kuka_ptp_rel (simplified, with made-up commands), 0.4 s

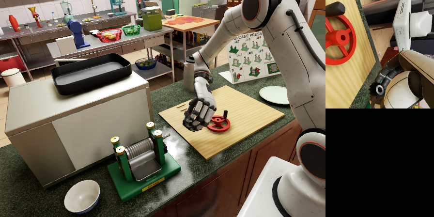R joints 32 43 89 -15 115 104, 510 -133 89, 28 62 -73, -94 33 -8, 36, tips 22 39 176, 30 95 178, 6 97 178, -18 90 173, -39 93 155. Torso joints 507. Base. Camera 124 412 626, 58 -59 -56, -75 -66 -9

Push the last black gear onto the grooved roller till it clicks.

PTP_REL {A1 2.51, A2 4.91, A3 1.45, A4 2.74, A5 10.49, A6 -26.24}
GRIP(21.2)
